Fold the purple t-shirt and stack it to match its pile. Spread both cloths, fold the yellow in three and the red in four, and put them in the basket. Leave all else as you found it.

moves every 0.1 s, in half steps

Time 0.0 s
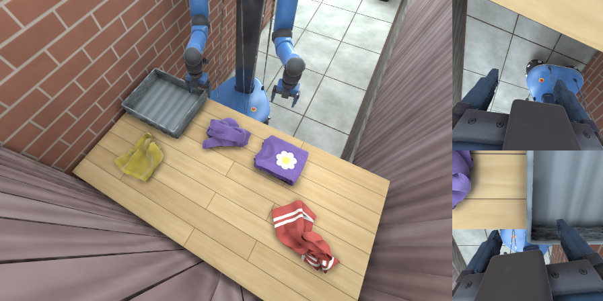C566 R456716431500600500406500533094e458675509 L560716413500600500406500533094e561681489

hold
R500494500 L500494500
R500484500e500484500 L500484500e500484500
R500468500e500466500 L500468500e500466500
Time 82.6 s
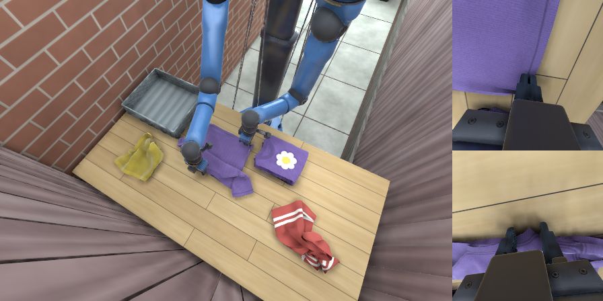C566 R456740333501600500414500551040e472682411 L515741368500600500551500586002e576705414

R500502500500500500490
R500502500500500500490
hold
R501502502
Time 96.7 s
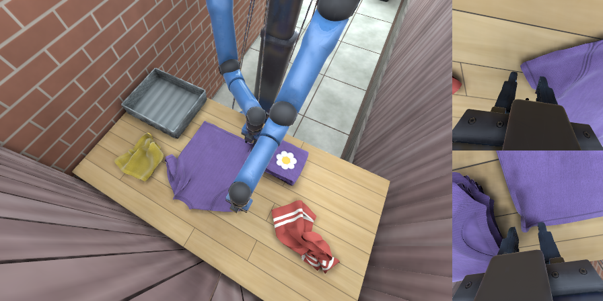C566 R520733365500600500414500551035e494683440 L501733289500600500414500551035e542659357

R507544496 L498544501
R507540496 L497540499
R504524498 L499524498
hold
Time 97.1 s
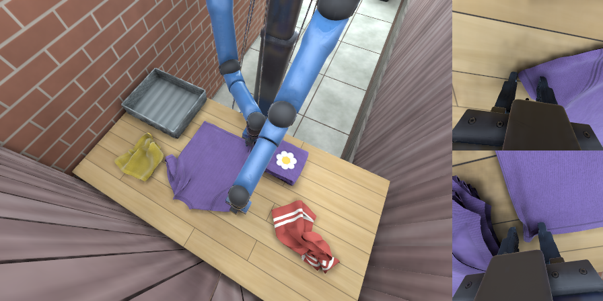C566 R521740364500600500414500551035e494683440 L501740289500600500414500551035e540654354

hold
L501498502
hold
hold
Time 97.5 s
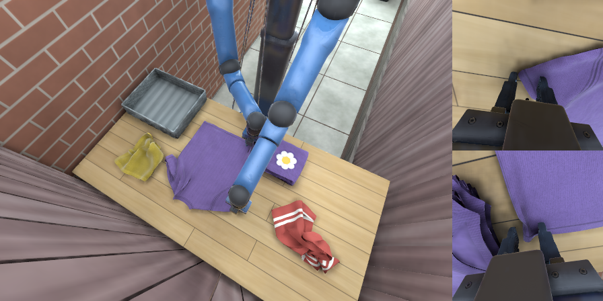C566 R520740365500600500414500551035e494683440 L501739289500600500414500551035e540654354

R500502500 L500504500
R500502500500500500487 L500506500500500500487
R498502501 L496502502
R495500503500500500465 L495498503500500500465
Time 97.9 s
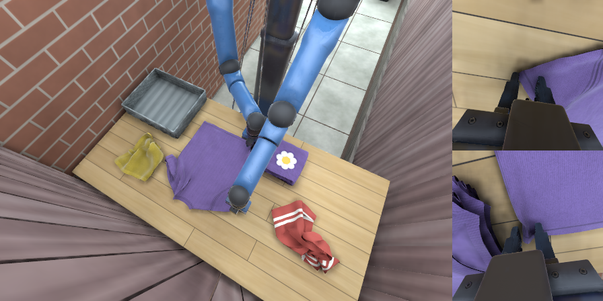C566 R520740365500600500414500551018e494683440 L500740289500600500414500551022e539654354

R491500505 L492498507
R491500505 L492500507
hold
hold
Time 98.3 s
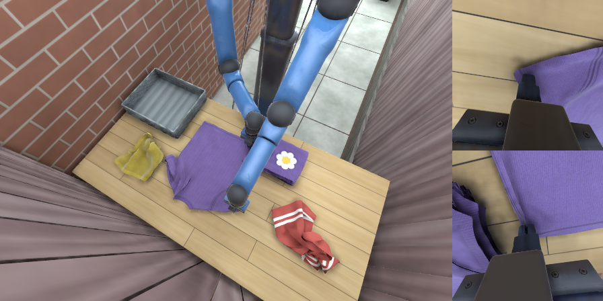C566 R519740365500600500414500551002e493683441 L499740290500600500414500551000e539654354

hold
L500498500500500500536
L502496499
L502494499
L502496499
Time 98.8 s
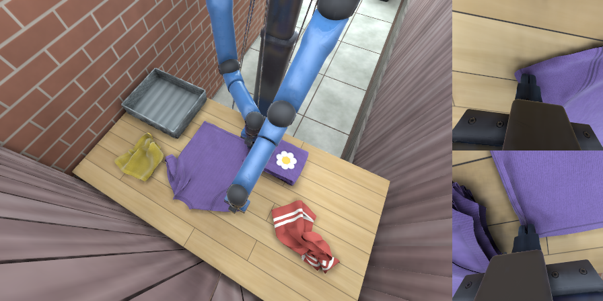C566 R519740365500600500414500551002e494683441 L499740290500600500414500551007e539654354

L503502501
L504508503
L504506503
hold
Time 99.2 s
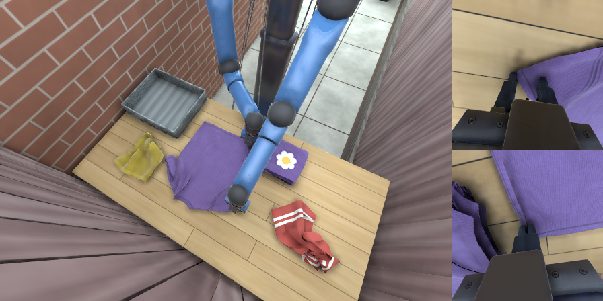C566 R519740365500600500414500551002e494683441 L500741290500600500414500551036e539654354

hold
hold
L500502500
L500504500
L500504500500498500490
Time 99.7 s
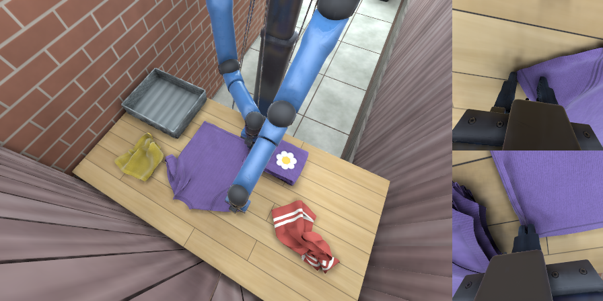C566 R519740365500600500414500551002e494683441 L500741290500600500414500551036e539654354

L500504500
hold
L500502500
L501504502
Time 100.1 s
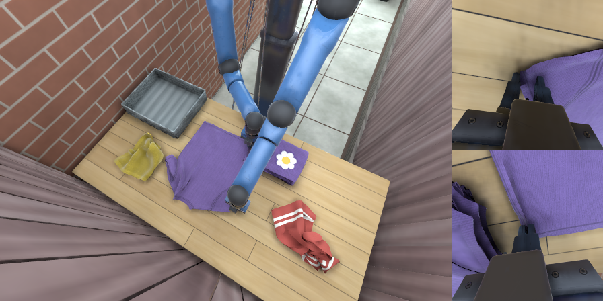C566 R519740365500600500414500551002e494683441 L500742290500600500414500551026e539653353

L501506502
L500508500500500500490
hold
R500500500
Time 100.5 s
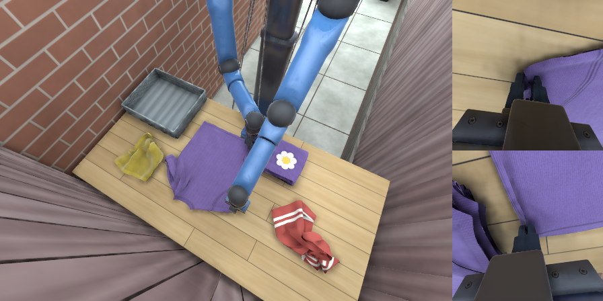C566 R519740365500600500414500551002e494683441 L500742290500600500414500551016e538652353

L503506501
hold
hold
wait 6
L501508502
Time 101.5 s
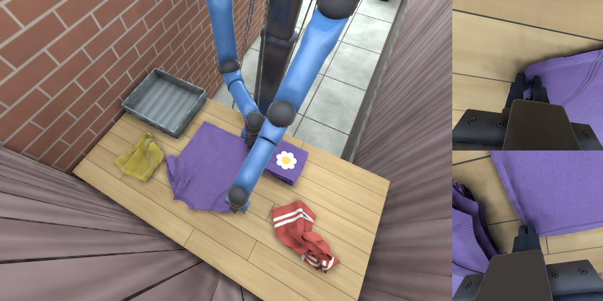C566 R519740366500600500414500551002e493683441 L500742290500600500414500551016e538652353

hold
hold
L503506501
hold
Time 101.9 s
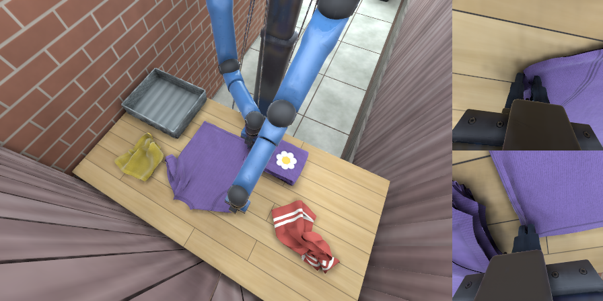C566 R519740366500600500414500551002e493683441 L500742290500600500414500551016e538652353

hold
hold
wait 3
L502508504
hold
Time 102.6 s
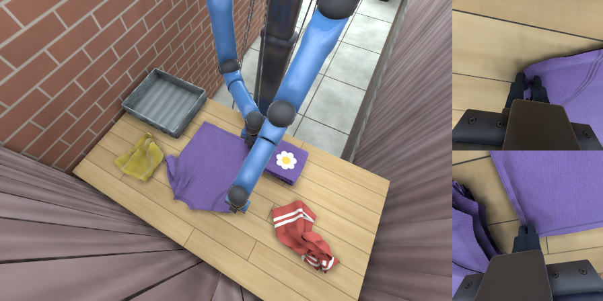C566 R519740366500600500414500551002e493683441 L500742290500600500414500551016e538652353

hold
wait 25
L503506501500500500492
L503508501500500500492
L502508504502500499492
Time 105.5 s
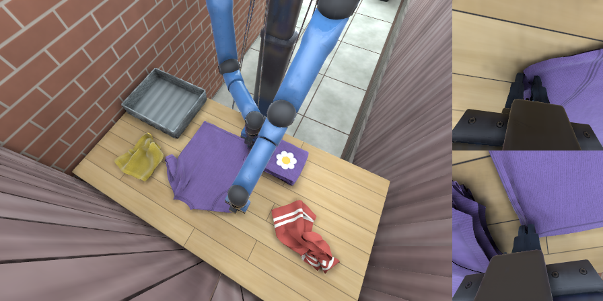C566 R519740366500600500414500551002e493683441 L500742290499600499414500551016e539652353

hold
hold
L503508501499500498495
hold
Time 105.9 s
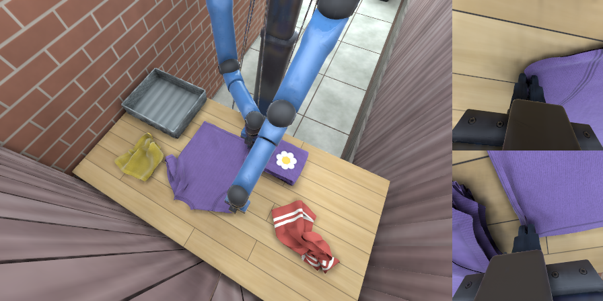C566 R519740366500600500414500551002e493683441 L500742290500600500414500551007e538652353

hold
R499500498 L504506503
hold
L503508501
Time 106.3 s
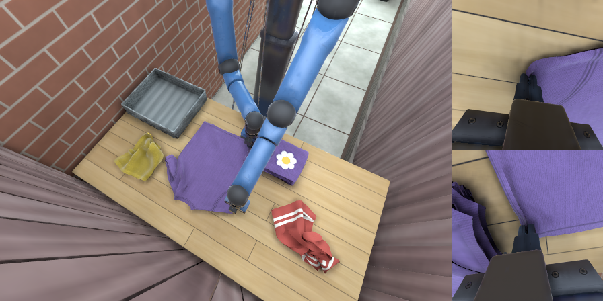C566 R519740365500600500414500551002e493683441 L500742290500600499414500551003e538653353

hold
L504508503
hold
hold
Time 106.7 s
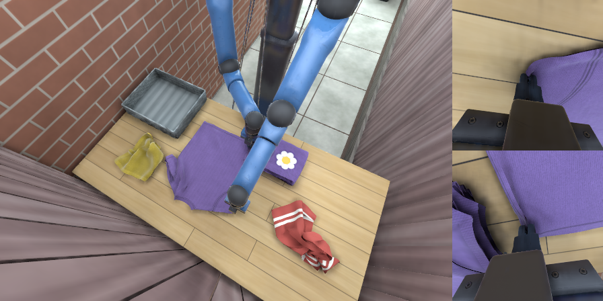C566 R519740365500600500414500551002e493683441 L500742290500600499414500551003e538652353

R498494501498500496500 L497488506502502499500
R495486503495500491500 L490466510
R494482506494500489500 L483450511
R495482507494500489500 L480446513
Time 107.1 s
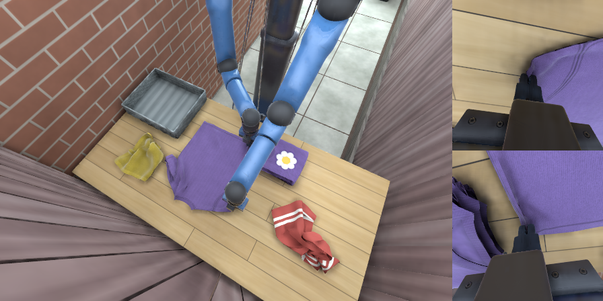C566 R518737366506600497414507551002e492684444 L497734292500600500414500551003e539657357

R492484507492500489500 L472452520
R486488508493500488500 L460458524499500503500
R486488508492500486500 L455460526497500504500
R486488508492500486500 L455464526496500502500
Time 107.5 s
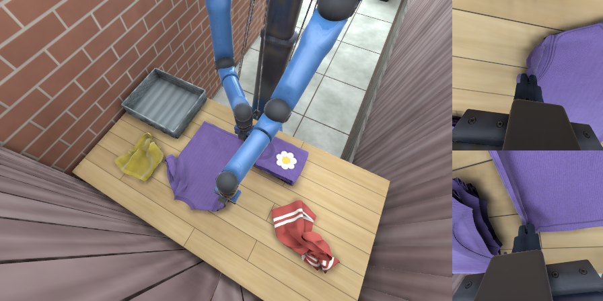C566 R516734368515599492415517550002e489686450 L490726296499600499414500551003e538660361

R486490508493500488500 L457472525495500503500
R487494509493500490500 L459482525495500503500
R489496508493500490500 L460488524495500503500
R488496507494500489500 L460488524495500503500
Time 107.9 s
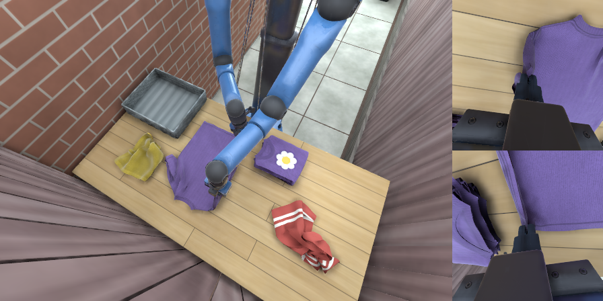C566 R513733369523596486417527549002e486687456 L481721302497600495414500551003e534661366

R486496508494500489500 L460488524496502505500
R488496507493500488500 L459490525496502505500
R488498507493500488500 L459494525493500504500
R488500507494502489500 L459502525493500504500
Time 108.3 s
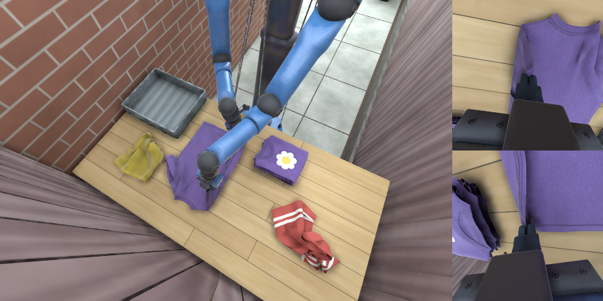C566 R509732371532593481420537547002e485688461 L471719308494599490414500552003e531662370

R487502509494500489500 L459506525491500505500
R487502509493500490500 L460506524491500505500
R488500507493500490500 L460504524492500507500
R486502508494500489500 L459506525494500506500
